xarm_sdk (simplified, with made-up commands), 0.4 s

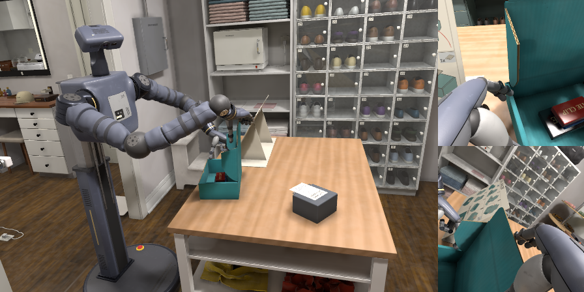R 641 26 1109, 0 34 -94, 18 92 34, 96, tips 15 -12 123, 21 106 124, 4 106 125, -12 107 122, -28 104 102. L 510 175 924, 13 -54 -83, -96 -28 2, 92, tips 18 8 124, 25 -99 126, 6 -99 125, -10 -40 66, -22 -39 60. Base. Camera 1027 -1155 1523, -35 87 -36, 94 34 -7
right.set_servo_cartesian([640.7, 25.9, 1108.5, 160.2, -3.7, 170.1])
right.set_gripper_position(850)
right.move_thumb(14.9, -12.1, 123.0)
right.move_index(21.0, 105.6, 124.3)
right.move_middle(3.9, 106.3, 125.2)
right.move_ring(-12.5, 106.8, 121.9)
right.move_little(-27.8, 104.4, 102.0)
left.set_servo_cartesian([509.7, 175.0, 924.4, 178.4, -33.7, -73.0])
left.set_gripper_position(817)
left.move_thumb(17.7, 8.2, 124.2)
left.move_index(24.6, -99.4, 125.7)
left.move_middle(6.4, -98.9, 125.0)
left.move_ring(-9.8, -40.1, 65.9)
left.move_little(-21.7, -38.9, 59.7)
base.move(0.0, 0.0, 0.0)

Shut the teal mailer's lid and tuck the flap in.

right.set_servo_cartesian([642.5, 25.0, 1107.5, 160.1, -3.8, 170.1])
right.move_thumb(15.1, -12.6, 122.5)
right.move_index(21.2, 105.5, 124.5)
right.move_middle(3.8, 106.5, 125.2)
right.move_ring(-12.5, 107.0, 121.9)
right.move_little(-27.7, 104.9, 102.6)
left.set_servo_cartesian([508.4, 173.5, 906.1, 178.2, -33.1, -72.7])
left.set_gripper_position(689)
left.move_thumb(13.0, 3.8, 123.7)
left.move_index(24.1, -98.8, 125.7)
left.move_middle(6.4, -99.1, 125.0)
left.move_ring(-9.9, -40.1, 65.8)
left.move_little(-21.5, -38.8, 59.7)
